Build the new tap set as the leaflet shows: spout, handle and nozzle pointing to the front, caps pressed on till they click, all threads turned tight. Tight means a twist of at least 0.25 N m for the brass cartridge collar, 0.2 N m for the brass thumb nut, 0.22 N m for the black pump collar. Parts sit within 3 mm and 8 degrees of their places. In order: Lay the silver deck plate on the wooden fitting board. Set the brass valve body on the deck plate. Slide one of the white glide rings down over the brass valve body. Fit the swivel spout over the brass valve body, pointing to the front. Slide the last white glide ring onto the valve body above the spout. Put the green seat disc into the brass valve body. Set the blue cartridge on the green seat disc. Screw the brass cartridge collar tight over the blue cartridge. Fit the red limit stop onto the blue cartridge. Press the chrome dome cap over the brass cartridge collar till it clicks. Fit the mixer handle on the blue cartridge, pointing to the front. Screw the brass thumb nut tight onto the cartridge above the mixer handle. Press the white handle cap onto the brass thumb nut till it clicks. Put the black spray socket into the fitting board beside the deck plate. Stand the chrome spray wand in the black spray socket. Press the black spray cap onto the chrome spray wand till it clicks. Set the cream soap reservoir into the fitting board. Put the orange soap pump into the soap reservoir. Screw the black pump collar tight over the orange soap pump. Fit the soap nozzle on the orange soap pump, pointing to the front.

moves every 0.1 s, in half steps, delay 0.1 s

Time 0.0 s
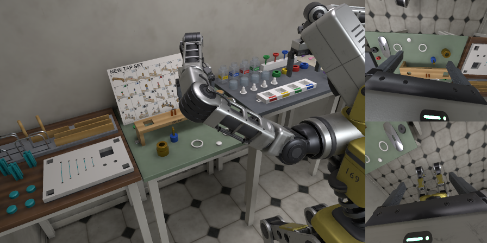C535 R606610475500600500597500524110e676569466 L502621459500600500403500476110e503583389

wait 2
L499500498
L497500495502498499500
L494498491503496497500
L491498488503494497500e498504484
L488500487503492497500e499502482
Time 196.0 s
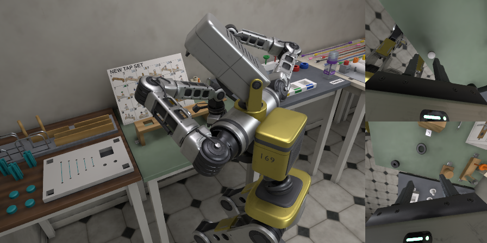C535 R546640545500600500421500562065e613611535 L523677470500600499536501593038e465597436

L505520509
L501508502
hold
hold
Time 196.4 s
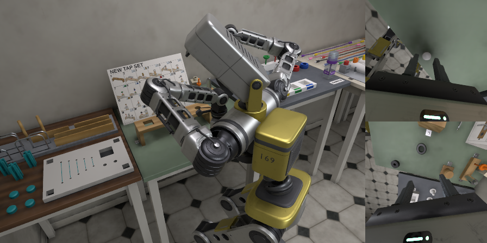C535 R546640545500600500421500562065e613611535 L525683473500600500536500593038e467600440

hold
L501516502502498499500
L501530504
L501532502
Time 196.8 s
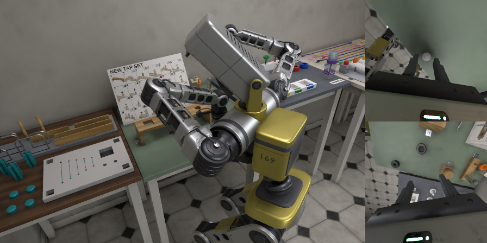C535 R546640545500600500421500562065e613611535 L525685473500600500535500594038e468601440

L501522502
L500512500
hold
hold
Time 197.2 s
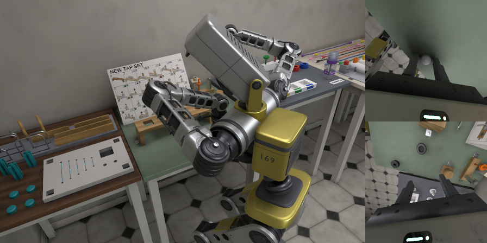C535 R546640545500600500421500562065e613611535 L525689473500600501535500594038e468604441

L500500500500500500475
hold
hold
hold
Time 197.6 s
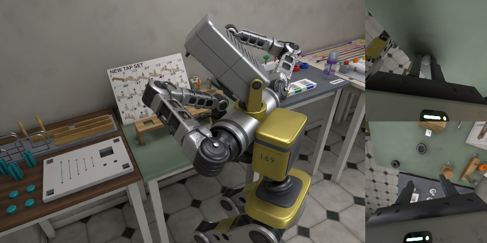C535 R546640545500600500421500562065e613611535 L525689473500600501535500594024e468604441

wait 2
L505478503
L508450506
R500500500 L508420514e503464487
L504400522e504456482
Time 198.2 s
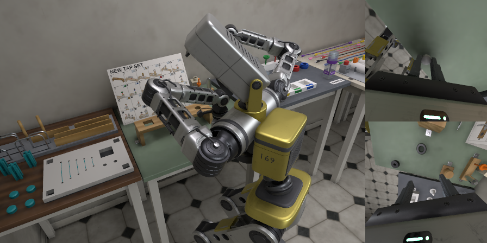C535 R546640545500600500421500562065e613611535 L527682474500600501535500594024e468602441

L491390529e501458479
L476388533e496464476
L460392538e491470473
L450398538e491474475
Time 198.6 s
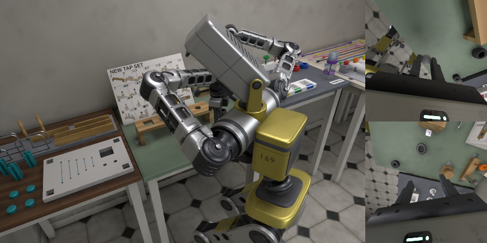C535 R546640545500600500421500562065e613611535 L524659480500600501535499594024e468593436

L440406539e492478479
L432410541e495482483
L423418544e499486488
L417426545e503490495
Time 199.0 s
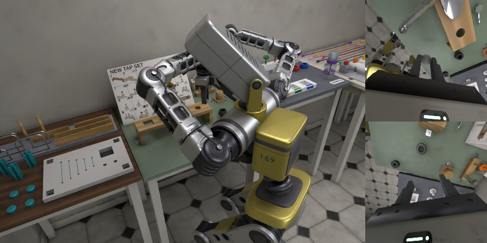C535 R546640545500600500421500562065e613611535 L510638489500600500535500594024e467588432

L411434547e507494502
L407442548e513498511
L403452549e522502519
L403460547e528506528
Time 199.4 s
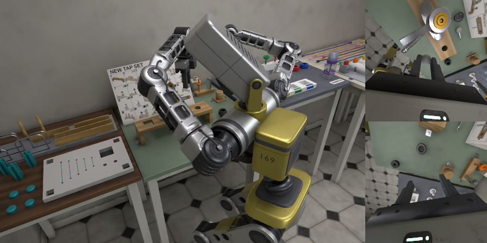C535 R546640545500600500421500562065e613611535 L491624499501600500535500594024e468587432

L418476541e531510531
L436490532
L463502518
L488508508
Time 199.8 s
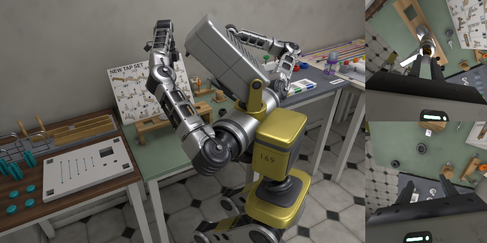C535 R546640545500600500421500562065e613611535 L475620507501600500535500594024e474589438

L499508502
hold
hold
hold
L500508500
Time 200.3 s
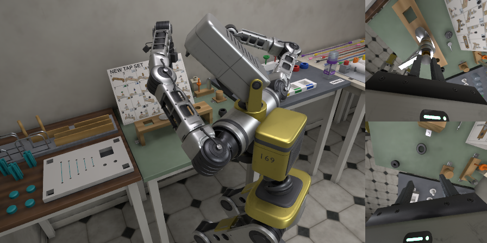C535 R546640545500600500421500562065e613611535 L474621507500600501535500594024e474590439

L500514500
L500516500
L500514500
L500512500
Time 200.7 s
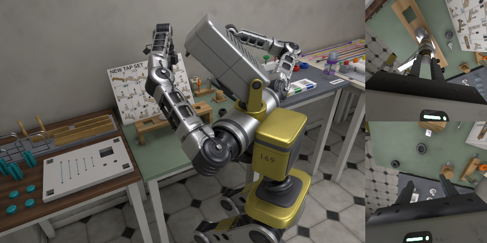C535 R546640545500600500421500562065e613611535 L474624507500600500535500594024e473591438

L500510500
L500510500
L500512500
L500516500
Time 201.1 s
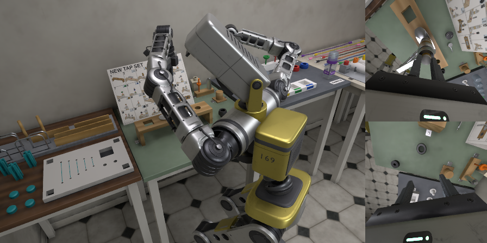C535 R546640545500600500421500562065e613611535 L474625507500600501535499594024e471591438

L500520500
L500524500
L500526500
L500528500
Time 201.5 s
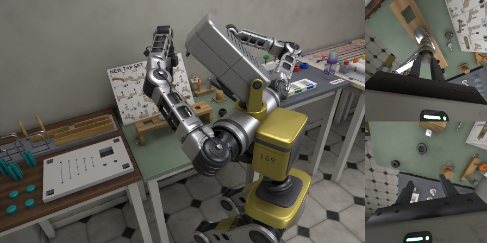C535 R546640545500600500421500562065e613611535 L474625507500600502535498594024e471591437

hold
hold
hold
L500512500498500499500
L500502500500500500500
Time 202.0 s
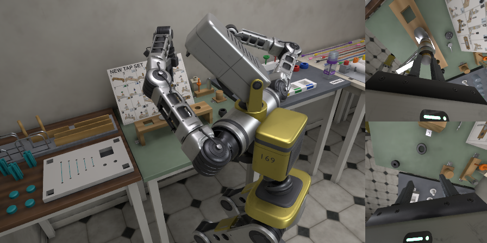C535 R546640545500600500421500562065e613611535 L474626507500600502535498594024e470592437

L500500500
L500500500500500500511
hold
L500500500
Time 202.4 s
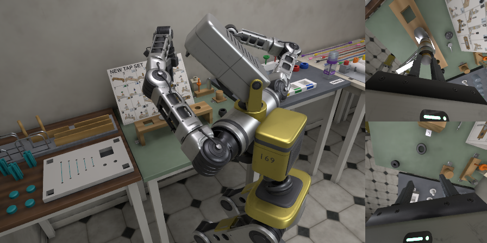C535 R546640545500600500421500562065e613611535 L474626507500600502535498594035e470592437

hold
L499496498500500500503
L502478493500504500500
L506462484500512500515
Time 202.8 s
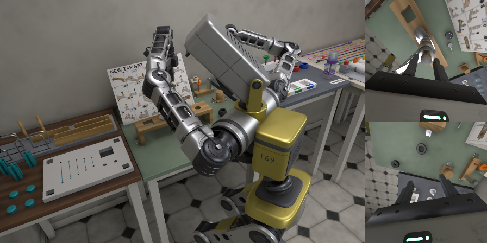C535 R546640545500600500421500562065e613611535 L474625507500600502535498594038e470592437

L515470457500526500500e476474463
L522488428500538500516e445476436
L528518412498548501500e431494428
L534552412498554501505e431516436
